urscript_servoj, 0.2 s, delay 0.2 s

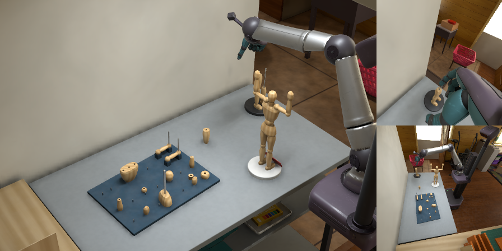R joints 13 39 25 62 -56 62 103, 737 -87 340, 36 8 -93, 28 -96 3, 46, tips 15 5 124, 15 88 125, 6 44 74, -10 40 66, -22 39 59. Torso joints 607. Base. Camera -703 1328 1517, 62 -49 -61, -62 -79 0
servoj([0.2321, 0.6779, 0.4310, 1.0831, -0.9793, 1.0836, 1.7917])
rq_move(132)
set_thumb([0.015, 0.005, 0.124])
set_index([0.015, 0.088, 0.125])
set_middle([0.006, 0.044, 0.074])
set_ring([-0.010, 0.040, 0.066])
set_little([-0.022, 0.039, 0.059])
set_torso([0.607])
set_base([0.000, 0.000, 0.0000])

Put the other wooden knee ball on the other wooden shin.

servoj([0.2390, 0.5882, 0.5695, 1.2306, -0.9475, 0.9428, 1.5997])
rq_move(133)
set_index([0.015, 0.089, 0.125])
set_little([-0.022, 0.039, 0.060])
set_base([0.000, 0.000, 0.0003])
